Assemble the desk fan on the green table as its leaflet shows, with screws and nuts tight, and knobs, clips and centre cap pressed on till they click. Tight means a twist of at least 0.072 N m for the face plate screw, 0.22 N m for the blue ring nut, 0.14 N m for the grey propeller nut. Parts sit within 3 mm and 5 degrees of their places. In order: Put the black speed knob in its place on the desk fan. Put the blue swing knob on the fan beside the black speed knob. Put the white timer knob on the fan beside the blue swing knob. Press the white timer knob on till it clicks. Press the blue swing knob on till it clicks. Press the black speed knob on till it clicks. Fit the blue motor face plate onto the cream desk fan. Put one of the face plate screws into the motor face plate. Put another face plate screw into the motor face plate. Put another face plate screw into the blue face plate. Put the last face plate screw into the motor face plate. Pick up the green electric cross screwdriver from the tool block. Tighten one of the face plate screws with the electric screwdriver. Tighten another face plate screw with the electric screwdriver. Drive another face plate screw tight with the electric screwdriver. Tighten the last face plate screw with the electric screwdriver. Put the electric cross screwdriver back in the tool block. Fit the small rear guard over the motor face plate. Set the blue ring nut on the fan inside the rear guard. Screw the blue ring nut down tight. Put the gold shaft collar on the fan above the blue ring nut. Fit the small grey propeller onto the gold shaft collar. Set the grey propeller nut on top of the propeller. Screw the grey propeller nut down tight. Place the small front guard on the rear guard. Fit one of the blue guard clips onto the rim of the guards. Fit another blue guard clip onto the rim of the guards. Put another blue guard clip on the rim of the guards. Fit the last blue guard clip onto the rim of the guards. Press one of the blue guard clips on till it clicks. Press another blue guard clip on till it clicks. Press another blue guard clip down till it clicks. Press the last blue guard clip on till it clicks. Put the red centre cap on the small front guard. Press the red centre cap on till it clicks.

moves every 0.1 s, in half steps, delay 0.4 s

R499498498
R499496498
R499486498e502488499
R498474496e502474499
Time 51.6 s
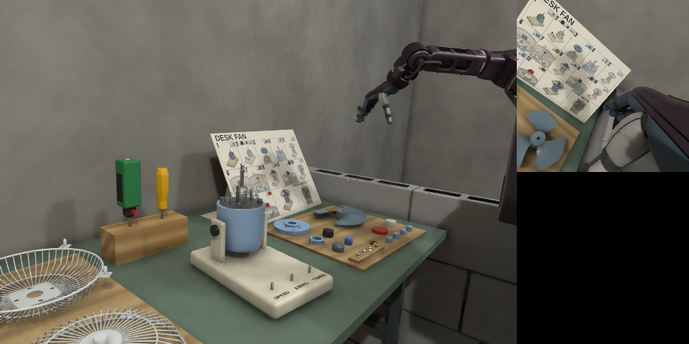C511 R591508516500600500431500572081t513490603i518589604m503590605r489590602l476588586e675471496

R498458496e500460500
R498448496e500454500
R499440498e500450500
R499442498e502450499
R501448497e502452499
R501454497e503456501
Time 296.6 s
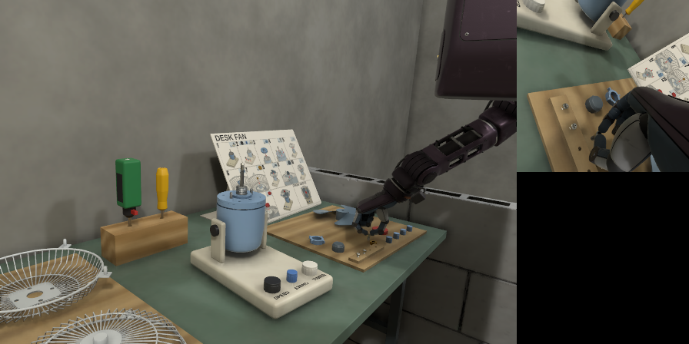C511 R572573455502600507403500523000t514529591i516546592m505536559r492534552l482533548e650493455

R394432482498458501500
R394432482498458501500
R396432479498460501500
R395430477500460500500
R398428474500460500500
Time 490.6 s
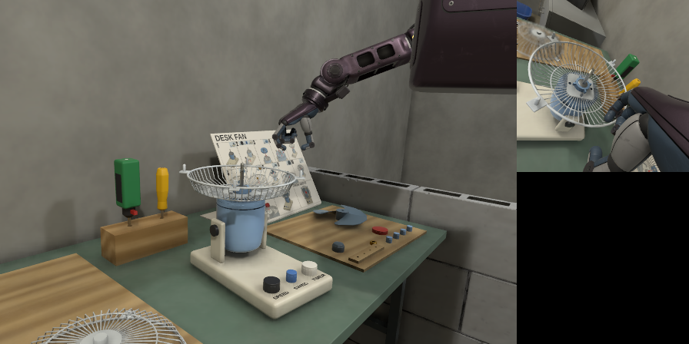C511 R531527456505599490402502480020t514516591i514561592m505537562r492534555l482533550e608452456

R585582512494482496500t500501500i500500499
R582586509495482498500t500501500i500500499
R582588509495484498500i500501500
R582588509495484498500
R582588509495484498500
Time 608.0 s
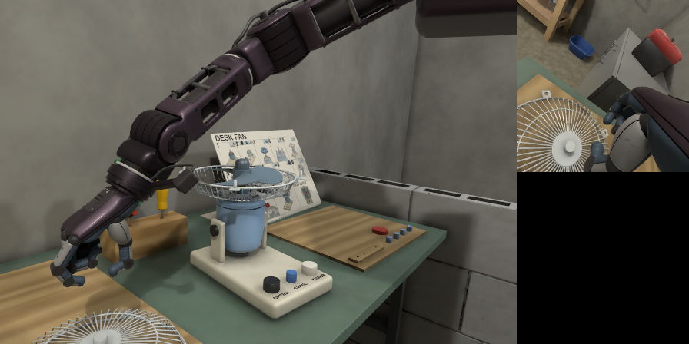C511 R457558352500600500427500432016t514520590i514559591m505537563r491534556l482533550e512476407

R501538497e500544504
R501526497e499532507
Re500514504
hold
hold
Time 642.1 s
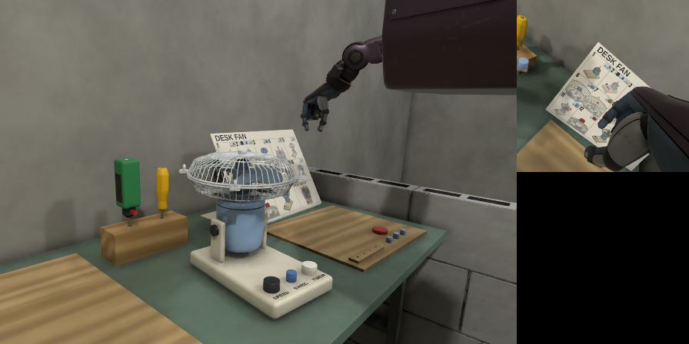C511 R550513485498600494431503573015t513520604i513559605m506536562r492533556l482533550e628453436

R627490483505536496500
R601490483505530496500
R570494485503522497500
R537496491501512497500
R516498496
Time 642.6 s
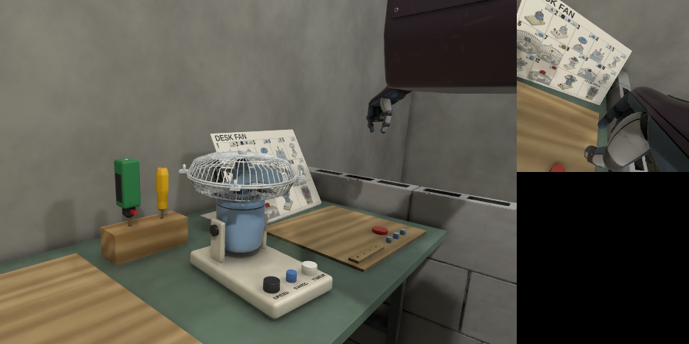C511 R591512485498600498464501593015t513520604i513559605m506536562r492533556l482533550e651457417

R502498499499502498500
hold
hold
R497500499
hold
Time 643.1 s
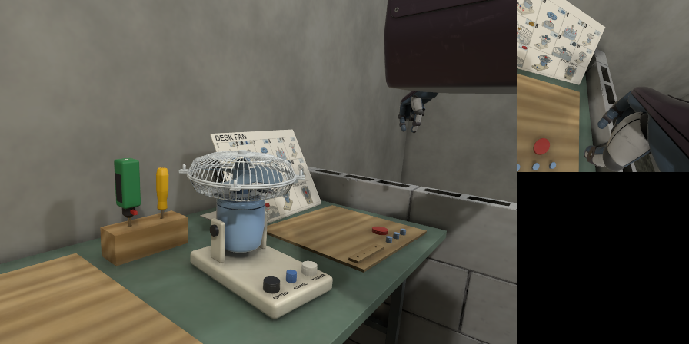C511 R604511482499600500476500597015t513520604i513559605m506536562r492533556l482533550e655458410

hold
R496500500
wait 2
R497500499
hold
Ri500501500
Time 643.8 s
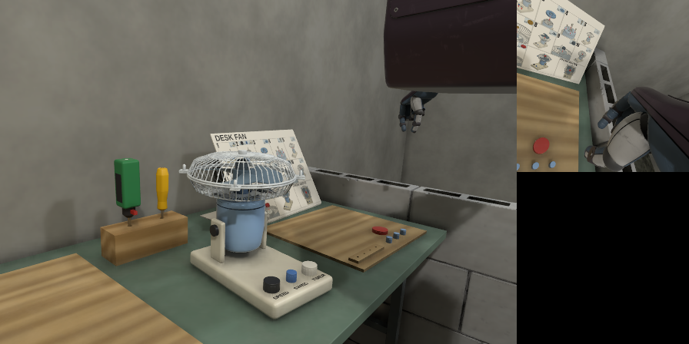C511 R604511483500600500477500597015t513520604i513559605m506536562r492533556l482533550e655458411

R499516498
R499540498
R497572499
R497598499
R497616499
R499622498
R499624498
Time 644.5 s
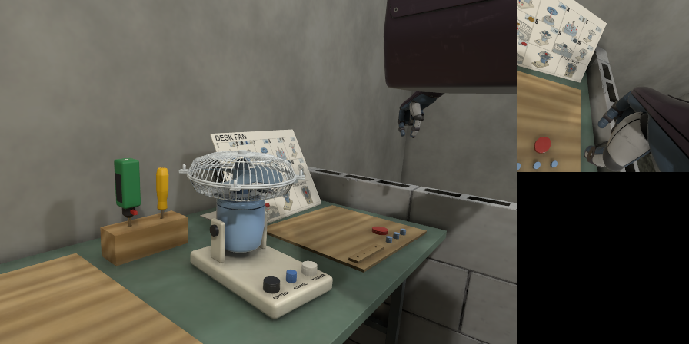C511 R604518483500600500477500597016t513520604i513560605m506536562r492533556l482533550e654458412

R499624498502500499500
R497622499
R497618499
R497606499
R499592498
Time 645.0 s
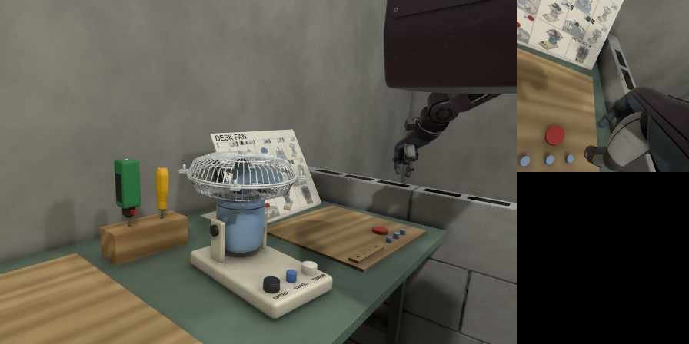C511 R604547483500600500477500597016t513520604i513560605m506536562r492533556l482533550e646462421

R499570498
R498552496
R499530498
R499512498
hold
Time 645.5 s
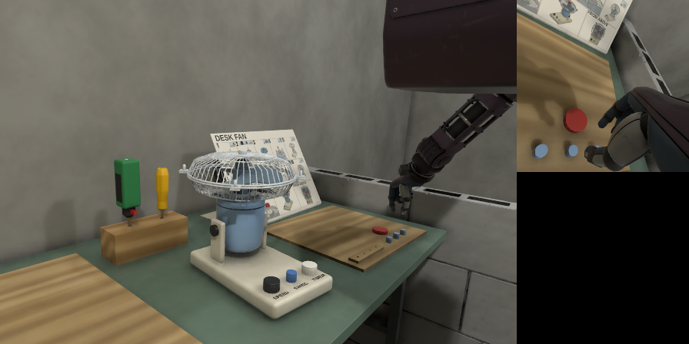C511 R604571483500600500477500597016t513520604i513560605m506536562r492533556l482533550e636474428

hold
hold
hold
hold
R500496500
hold
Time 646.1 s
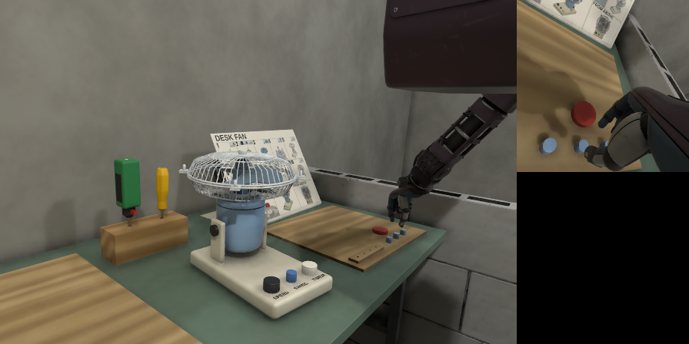C511 R604575483500600500477500597016t513520604i513560605m506536562r492533556l482533550e634477428

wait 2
R498510496
R499522492
R501534491
R501538493500500500500
R500534496
R498524496
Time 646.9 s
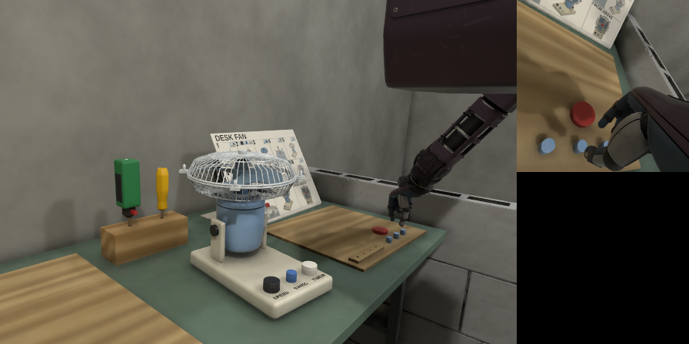C511 R604576483500600500477500597016t513520604i513560605m506536562r492533556l482533550e634479428

R499512498
hold
hold
hold
Rt500504500i500495500
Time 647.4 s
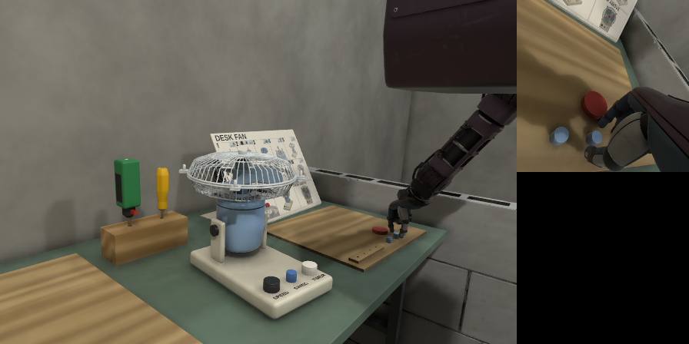C511 R604583482500600500477500597016t513520604i513560605m506536562r492533556l482533550e631485427

hold
Ri500495500
Rt500503500i500495500
Rt500503500i500495500
Ri500495500
Rt500503500i501495500
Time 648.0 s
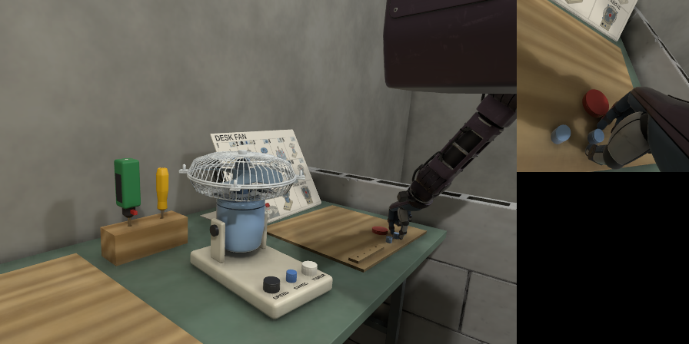C511 R604584482500600500477500597010t513523604i513555605m506536562r492533556l482533550e631485427

Rt500501500i501497499
Rt500506498i501493497m500500499r500500499l500500499
Rt501511497i502489496m500500497r500500497l500500498
R497486499t501513496i502488496
R497464499t501513496m500500497l501500498
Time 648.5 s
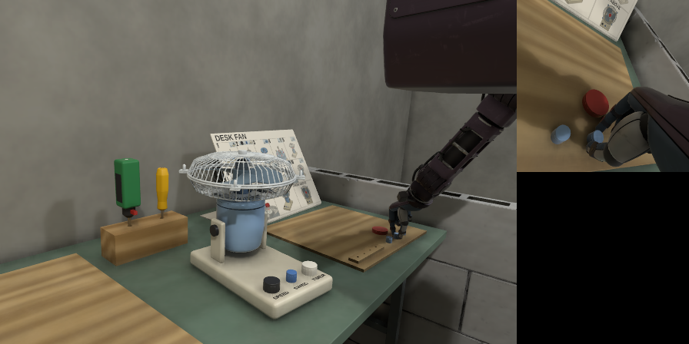C511 R604583482500600500477500597006t513525604i513550606m506536562r492533556l482533550e631485427

R485436495t501513496i501488496m500500497r500500498l501500498
R466414486500498500500r500500498e525432507
R445402478m500500497r500500498l500500498
R432402472
R425404471498496501500m500500497r500500498l500500498
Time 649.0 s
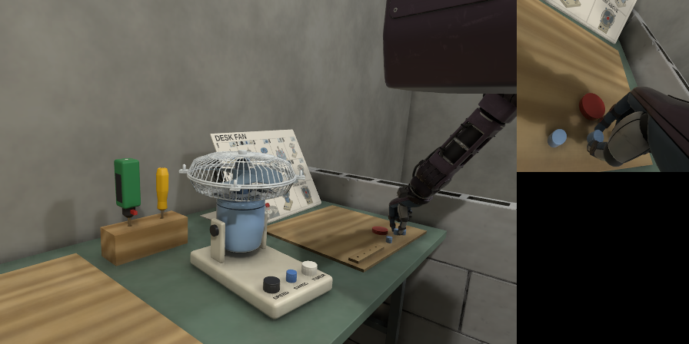C511 R603578482500600500477500597004t513527604i514549605m506536558r492533553l483533548e634480428

R420404471
R420404471500496500500
R420406471i502488495m500501499r500501498l500501499
R420406471500496500500
R418404472e487476514
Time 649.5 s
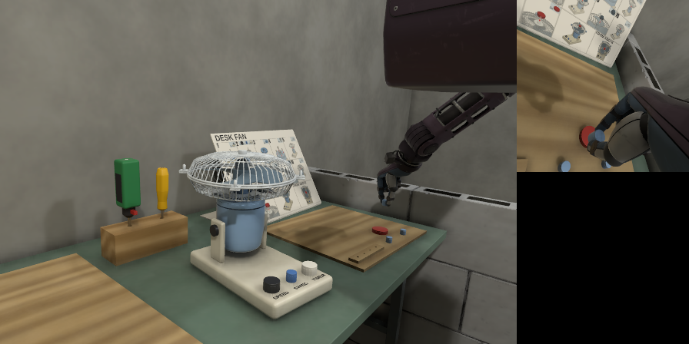C511 R588555476500600500475500597004t513527604i513549605m506537554r492533550l482533545e639467428

R420404471498496501500e476472521
R421406473t502512496m500500499r500501499l500501499e467476525
R420406471499496498500e462478527
R420406471e456476530
R420404471500496500500e449470533
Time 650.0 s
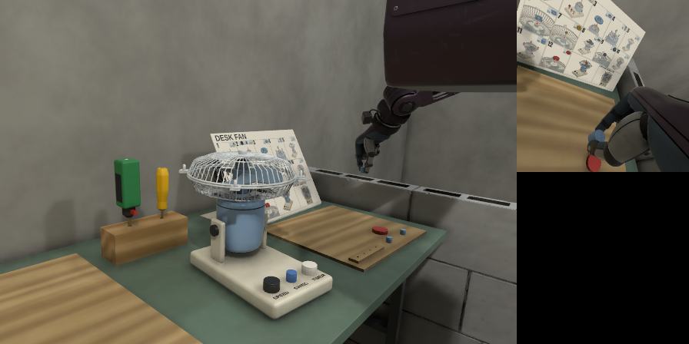C511 R570532470500600500473500596004t513527604i513549605m506538553r492534548l482534544e637461430

R420406471r499501499
R415412469500496500500e431442532
R407420466500496500500e415418530
R397438463500496500500e397404524
R390460460500496500500e381412516
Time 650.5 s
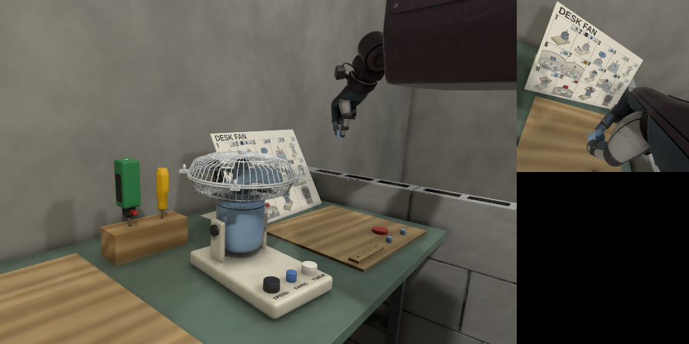C511 R551510463500600500470500595004t513527604i513549605m506538552r492535547l482535543e626455437

R384488458e368422506
R384512458500496500500e363448500
R386530457500496500500e368482497
R390542460500496500500e377514496
R389548458500496500500e381530492
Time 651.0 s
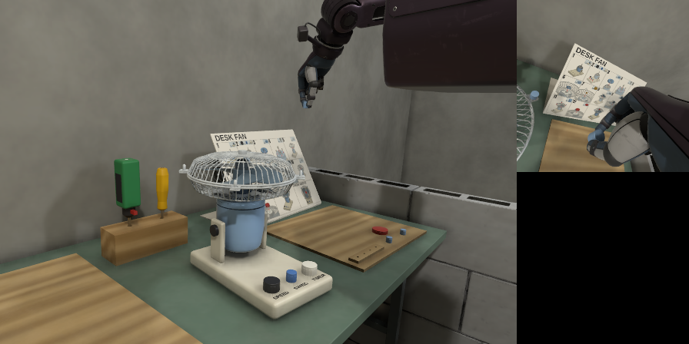C511 R527498455500600500467500594004t513527604i513549605m506538552r491536547l482535543e600436442

R391550459500496500500e384536484
R391550457501494502500e390542477
R391550457e393546469
R391550459501496502500e399550462
R394548460501496502500e402550455
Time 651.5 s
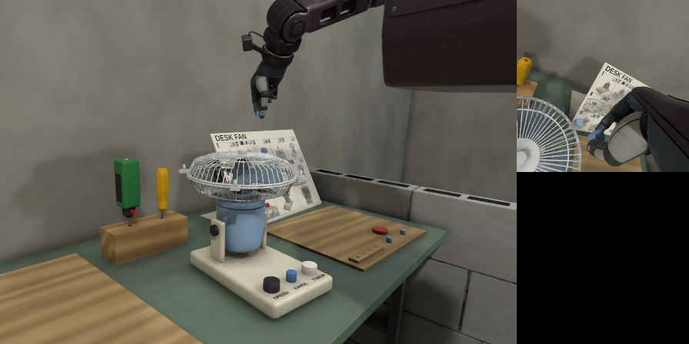C511 R501507446501600500465501593004t513527604i513549605m506538552r491536547l482535543e570437440

R404544463501496502500e414546452
R417538468501496502500e431548455
R438534476e454556468
R463534485
R487528495e493546494
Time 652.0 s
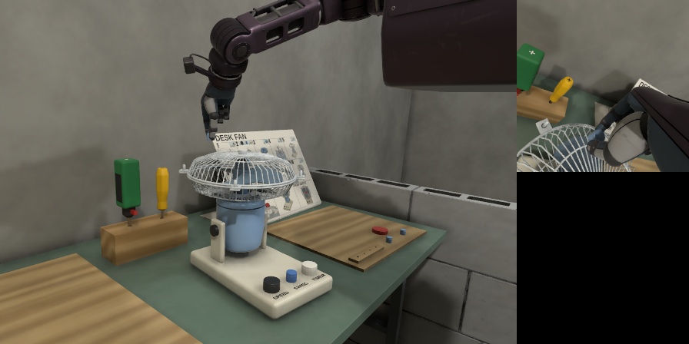C511 R476519437500600500461500592004t513527604i513549605m506538552r491536547l482535543e546448431

R497514499
hold
hold
R501500497
hold
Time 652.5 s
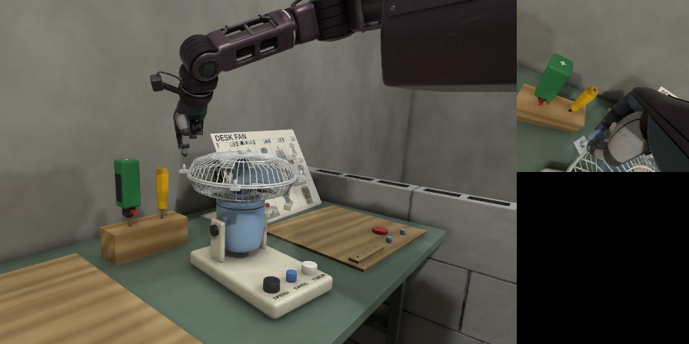C511 R467526434500600500460500592004t513527604i513549605m506538552r491536547l482535543e539458426

hold
R501500497
R502500495
hold
hold
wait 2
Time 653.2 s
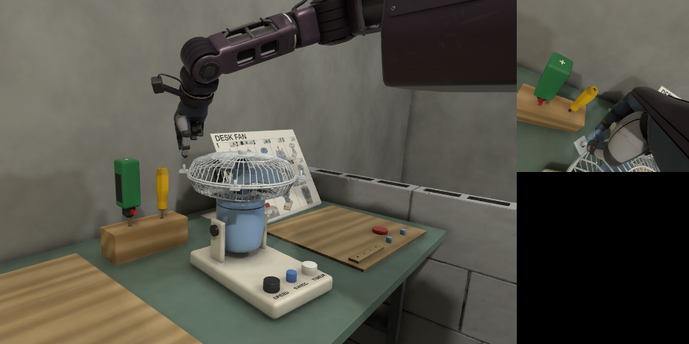C511 R467526434500600500460500592004t513527604i513549605m506538552r491536547l482535543e540459426

R499500498
R499502498e503512501
R499506498e503518501
R500510500e505522502
R501512497e500520500
R501512497
R501510497
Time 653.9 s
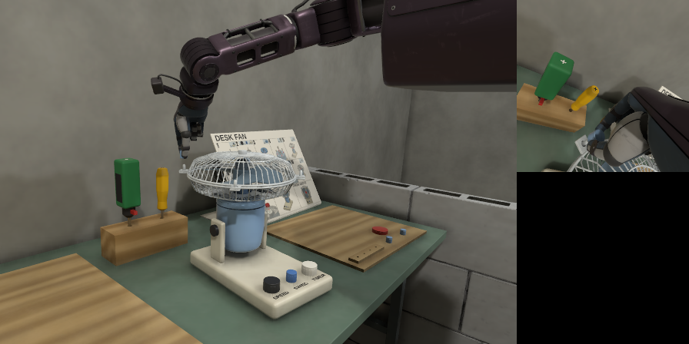C511 R467526434500600500460500592004t513527604i513549605m506538552r491536547l482535543e540460427

R499510498
R501510497
R501510497
R501498497
hold
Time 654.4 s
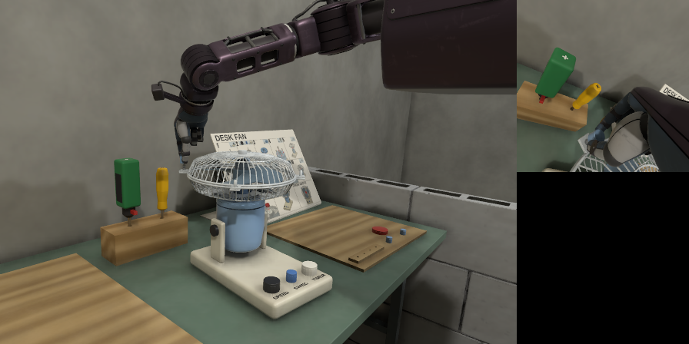C511 R467529434500600500460500592004t513527604i513549605m506538552r491536547l482535543e540463427

hold
hold
hold
hold
hold
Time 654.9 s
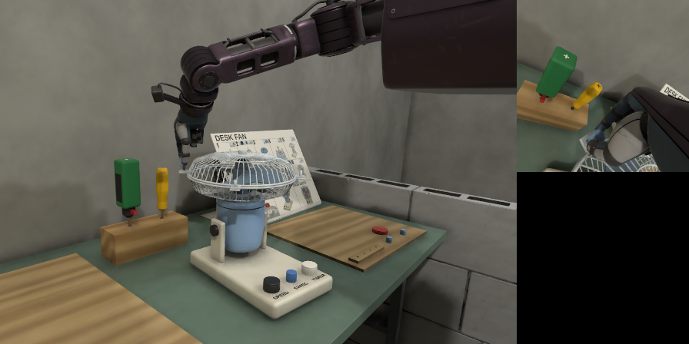C511 R467530434500600500460500592004t514526604i513549605m506538552r491536547l482535543e540464426

R501504497
R501508497
R501512497
R499498498
hold
hold
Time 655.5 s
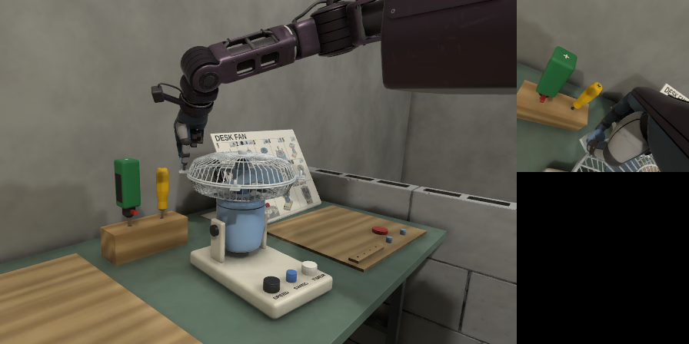C511 R467530434500600500460500592004t514526604i513549605m506538552r491536547l482535543e540464426

hold
R501500497
Rt500513496i502489496r500501500
R501498497
R501492497
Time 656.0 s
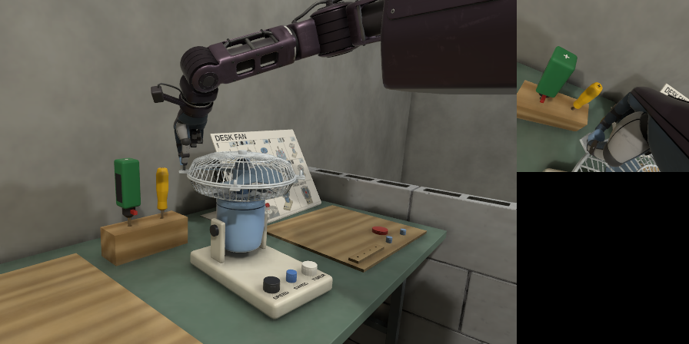C511 R467530434500600500460500592004t514526604i513548605m506538552r491536547l482535543e540464426

R501488497
R501488497
hold
hold
hold
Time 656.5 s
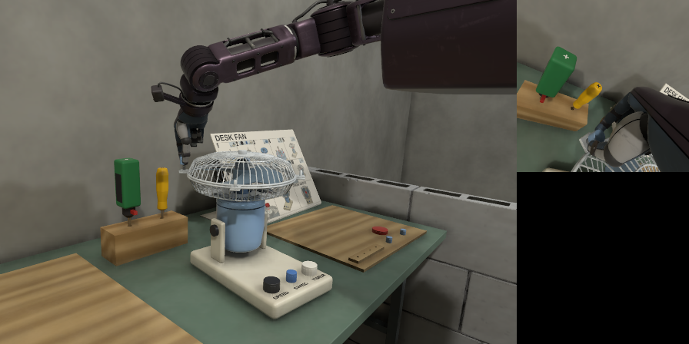C511 R467529434500600500460500592004t512527604i514549605m506538552r491536547l482535543e540463427

R499500498
hold
R497502499
R499506498t503513496
R499508498
R501508497
R499506498
R499508498
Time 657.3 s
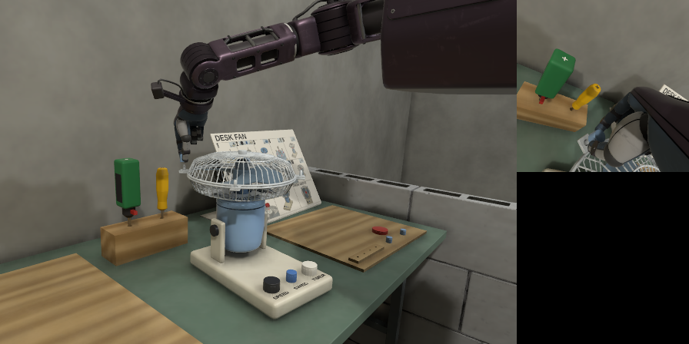C511 R467528434500600500460500592004t512527604i514549605m506538552r491536547l482535543e540464427

R501508497
R501498497
hold
hold
hold
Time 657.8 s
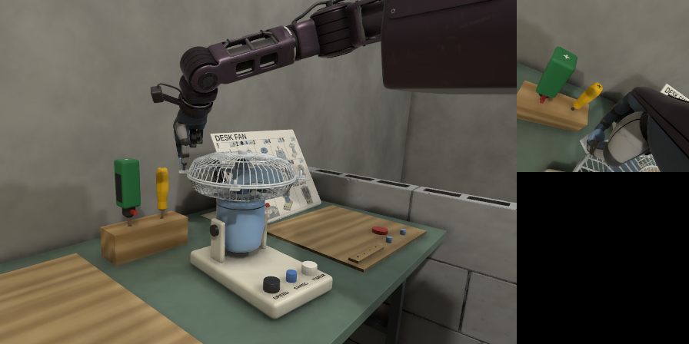C511 R467530434500600500460500592004t513526604i514549605m506538552r491536547l482535543e540465426

hold
hold
R501500497
R501506497
R501510497
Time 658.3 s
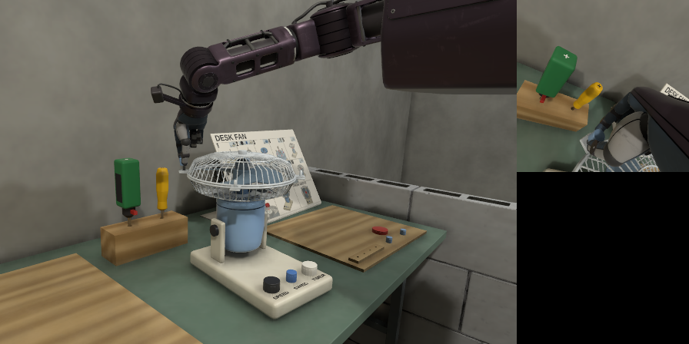C511 R467530434500600500460500592004t513527604i514549605m506538552r491536547l482535543e540464426

hold
hold
hold
hold
hold
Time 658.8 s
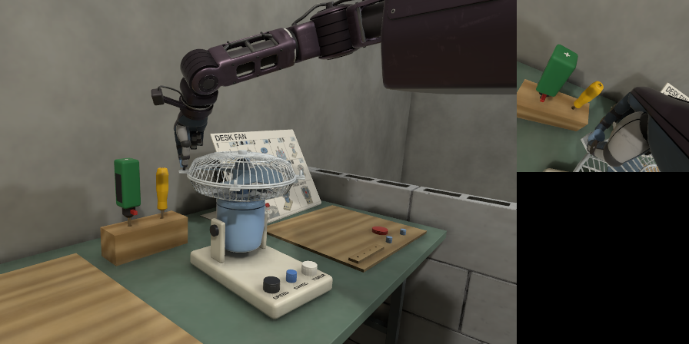C511 R467531434500600500460500592004t513527604i514549605m506538552r491536547l482535543e540465426

R498500496
hold
hold
Rt502507498i501494498
Rt500501500i500499500
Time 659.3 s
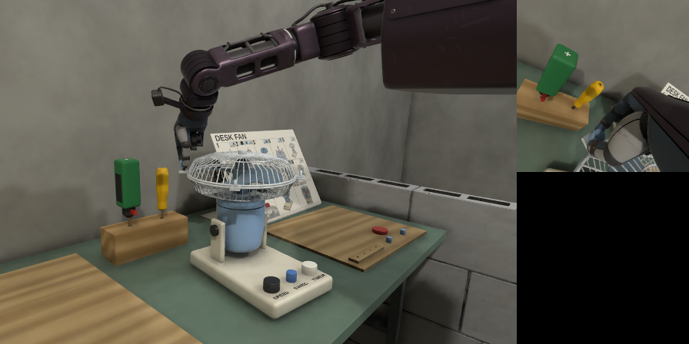C511 R467531434500600500460500592004t513527604i514549605m506538552r491536547l482535543e540465426

R498498496t500498500i500502500e500508500
Rt500496500i500504500
Rt501493500i500508500m500500502r500500501l500500501
Rt500493500i499509500m500499504r500498503l501498502
Rt500497500i499506500m500500505r500498506l501498505
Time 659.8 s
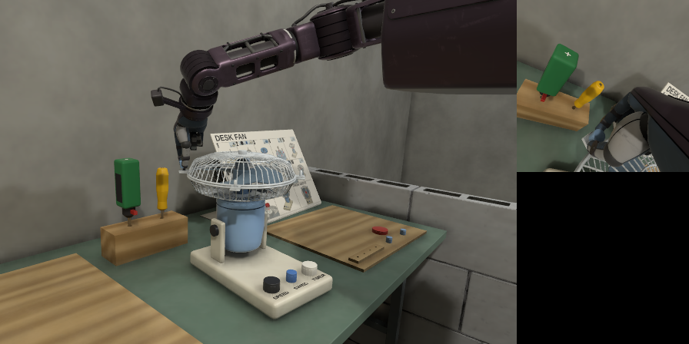C511 R467531434500600500460500592006t513525604i513551605m506538552r491536547l482535543e540466426

Rm500500505r500499503l500499503
Rm499500505r500500502l500500502
Rt500500501m499500504r500500502l500500501
Rm500499503
Rm500500502l500500501
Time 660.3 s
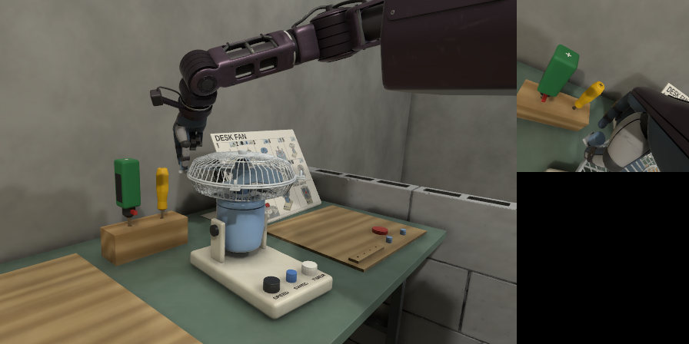C511 R467531434500600500460500592017t513519604i513560605m506537557r491534552l482533547e540466426

R501488497r500500502l500500501
R501466497l500500501e500468504
R510440502l500500501e505438511
R530420509l501500501
R562426517e548410536
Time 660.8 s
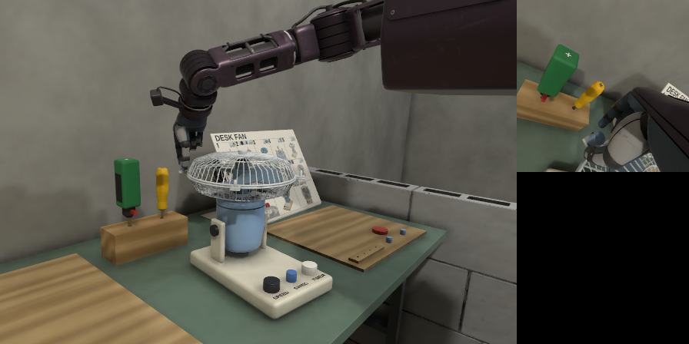C511 R467531434500600500460500592017t513519605i513560605m505536562r491534554l482533548e540466426

R594452527e575426549
R614480534l500500501e588434548
R620496538e598452545
R622500537e602460539
R622500537e609476536
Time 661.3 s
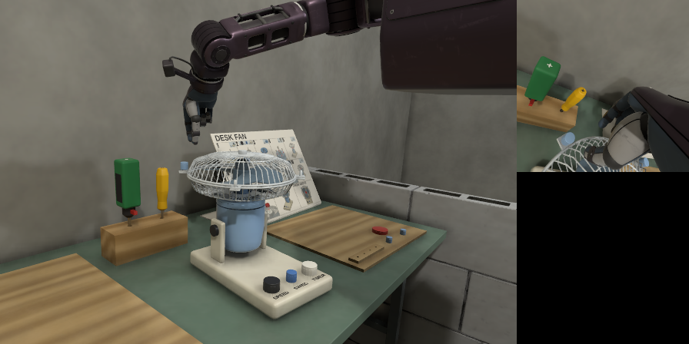C511 R476516437499600501460499592017t513519605i513560605m505537562r491534555l482533549e548449433

R621500535
R622500537
R624500536
R622500537
R620498536
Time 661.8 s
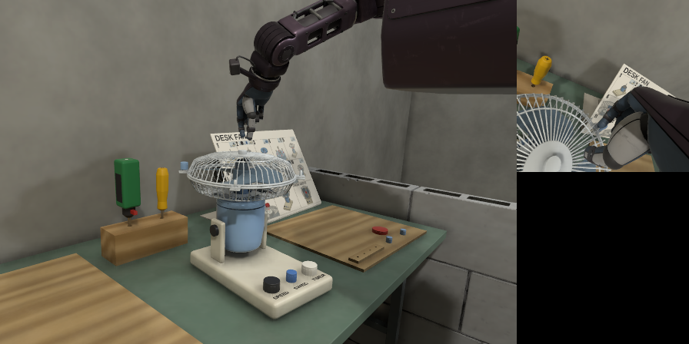C511 R505516446499600500460499592017t513519605i513560605m505537562r491534555l482533550e573441442

R620498536e642524485
R621498535e645536473
R621500535e646544460
R620500536e634542447
R620500538
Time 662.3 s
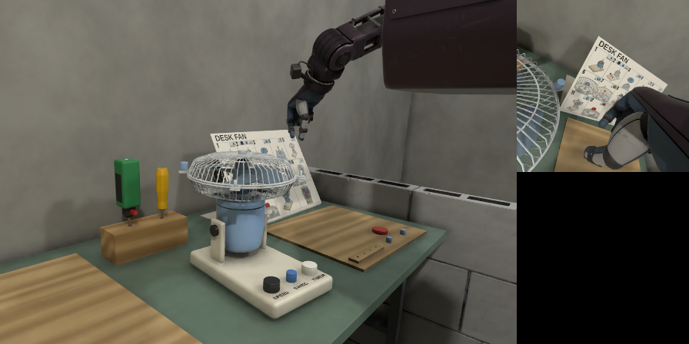C511 R534516455499600500460500592017t513519605i513560605m505537562r491534555l482533550e605443443

R620498536
R618500537
R618504537
R618514537
R610534534
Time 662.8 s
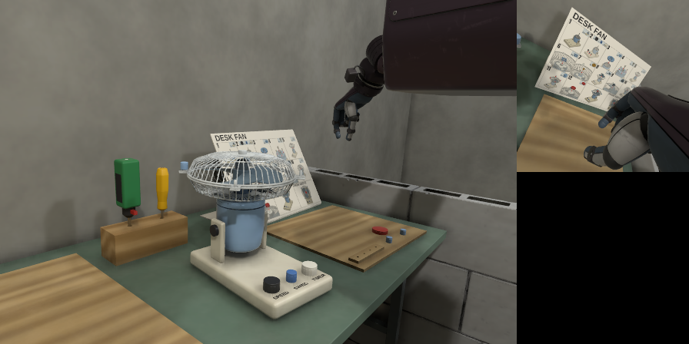C511 R563516464500600500460500592017t513519605i513560605m505537562r491534555l482533550e636453430

R595562529
R573588523
R546608515
R524620510
R506624504
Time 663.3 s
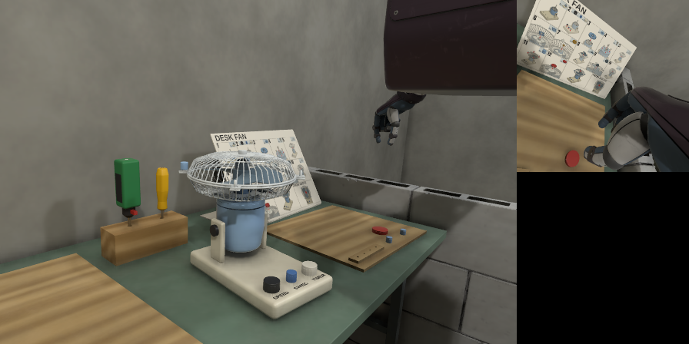C511 R589522473499600500460500592017t513519605i513560605m505537562r491534555l482533550e652460415

R500624500
R497622497e447546544
R496614495
R498602494500500500500
R498586496
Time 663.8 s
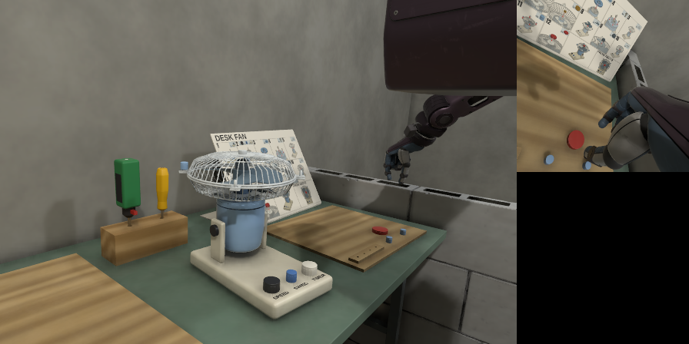C511 R596549476500600500460500592017t513519605i513560605m505537562r491534555l482533550e645461422

R497560499
R497538499502500499500
R497518499
hold
hold
